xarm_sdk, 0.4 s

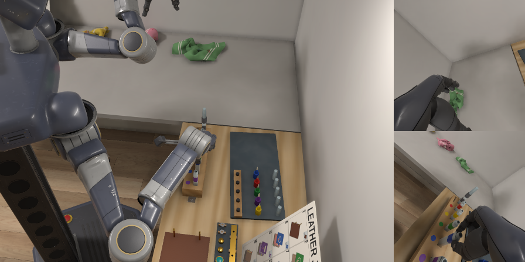R 416 -202 120, 7 1 -100, 52 86 4, 5, tips 15 33 124, 16 61 125, 7 45 62, -10 42 56, -22 41 51. L 478 262 382, 0 0 -100, -100 0 0, 96, tips 15 12 123, 21 -106 124, 4 -106 125, -13 -107 122, -28 -104 102. Base. Camera 97 -908 1041, 28 63 -72, 91 -40 0
right.set_servo_cartesian([416.1, -201.6, 120.1, 177.6, 3.0, 148.7])
right.set_gripper_position(44)
right.move_thumb(15.1, 33.1, 123.9)
right.move_index(15.6, 61.1, 125.0)
right.move_middle(6.6, 45.0, 62.2)
right.move_ring(-10.1, 42.4, 56.1)
right.move_little(-21.8, 41.4, 51.0)
left.set_servo_cartesian([477.5, 262.1, 381.6, 180.0, 0.0, -90.0])
left.set_gripper_position(850)
left.move_thumb(15.1, 12.0, 123.1)
left.move_index(21.1, -105.7, 124.2)
left.move_middle(4.0, -106.2, 125.3)
left.move_ring(-12.5, -106.9, 121.5)
left.move_little(-28.1, -104.4, 102.2)
base.move(0.0, 0.0, 0.0)

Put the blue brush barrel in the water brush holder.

right.set_servo_cartesian([415.6, -201.8, 109.1, 177.6, 3.0, 148.7])
right.set_gripper_position(0)
right.move_thumb(16.1, 42.3, 121.5)
right.move_index(17.2, 50.4, 121.6)
right.move_middle(6.6, 45.1, 62.2)
right.move_ring(-10.6, 41.9, 56.7)
right.move_little(-21.2, 40.7, 51.1)
left.set_servo_cartesian([477.4, 262.2, 381.6, 179.9, 0.0, -90.0])
base.move(0.1, 0.0, 0.0)
